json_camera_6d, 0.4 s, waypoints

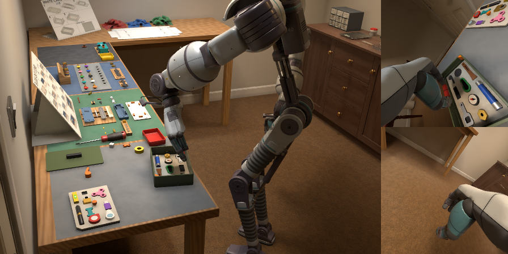R 475 45 2499, -2 89 46, -8 -46 88, 60, tips 21 18 153, 30 98 155, 6 98 154. L -29 91 1477, 29 83 48, -16 -45 88, 23, tips 21 -28 153, 22 -87 155, 9 -56 79. Base. Camera 1676, 2 -89 -45
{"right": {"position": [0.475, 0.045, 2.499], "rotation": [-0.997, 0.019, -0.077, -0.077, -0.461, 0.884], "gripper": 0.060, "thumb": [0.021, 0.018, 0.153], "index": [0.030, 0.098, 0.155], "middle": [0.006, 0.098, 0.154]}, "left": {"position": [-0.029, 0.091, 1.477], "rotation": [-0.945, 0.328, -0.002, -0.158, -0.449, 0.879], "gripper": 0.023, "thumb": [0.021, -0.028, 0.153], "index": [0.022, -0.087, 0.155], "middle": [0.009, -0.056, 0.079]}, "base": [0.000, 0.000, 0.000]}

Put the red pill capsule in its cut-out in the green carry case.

{"right": {"position": [0.475, 0.045, 2.498], "rotation": [-0.997, 0.019, -0.077, -0.077, -0.461, 0.884], "gripper": 0.060, "thumb": [0.022, 0.018, 0.153], "index": [0.030, 0.098, 0.155], "middle": [0.006, 0.098, 0.154]}, "left": {"position": [-0.030, 0.102, 1.482], "rotation": [-0.936, 0.349, -0.041, -0.205, -0.446, 0.871], "gripper": 0.007, "thumb": [0.022, -0.036, 0.152], "index": [0.023, -0.079, 0.153], "middle": [0.009, -0.056, 0.079]}, "base": [0.000, 0.000, 0.000]}
